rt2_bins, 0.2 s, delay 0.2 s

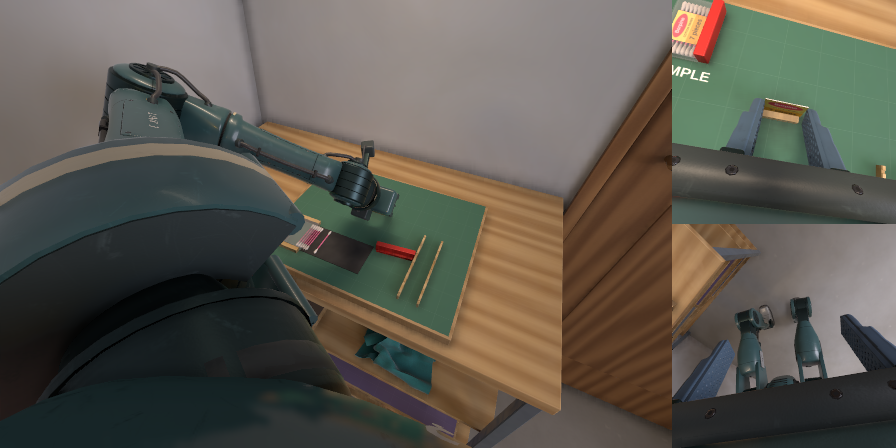R 338 -98 261, 0 0 -100, 0 -100 0, 110. L 444 486 49, 61 35 -71, 50 -87 0, 41. Base. Head 58 43. Camera 73 70 501, 39 62 -68, 85 -53 0

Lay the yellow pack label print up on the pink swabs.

0 128 128 128 128 128 128 0 115 129 136 100 138 152 164 128 128 128 128 128
